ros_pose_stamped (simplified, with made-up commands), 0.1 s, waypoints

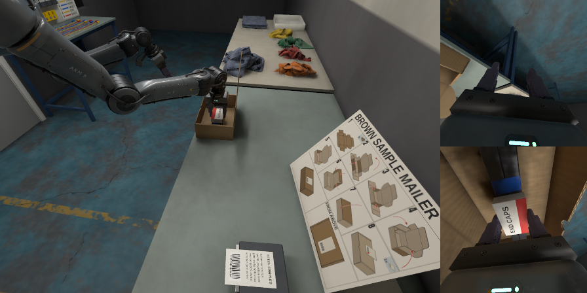R 603 -116 826, 12 17 -98, -79 61 0, 54. L 486 215 917, 38 0 -93, 0 100 0, 60. Base. Camera 190 -833 1394, 37 62 -69, 86 -51 0
right_pose: {position: {x: 0.6025, y: -0.1156, z: 0.8263}, orientation: {x: -0.441, y: 0.892, z: 0.047, w: 0.093}}
right_gripper: {position: 0.0539}
left_pose: {position: {x: 0.4864, y: 0.2154, z: 0.9175}, orientation: {x: 0.002, y: 0.981, z: 0.000, w: 0.192}}
left_gripper: {position: 0.0598}
base: {forward: 0.0000, left: 0.0000, turn_left: 0.000}

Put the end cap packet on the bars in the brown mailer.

right_pose: {position: {x: 0.6023, y: -0.1156, z: 0.8270}, orientation: {x: -0.437, y: 0.893, z: 0.046, w: 0.096}}
right_gripper: {position: 0.0739}
left_pose: {position: {x: 0.4863, y: 0.2157, z: 0.9185}, orientation: {x: 0.001, y: 0.982, z: 0.000, w: 0.189}}
base: {forward: 0.0000, left: -0.0004, turn_left: 0.001}
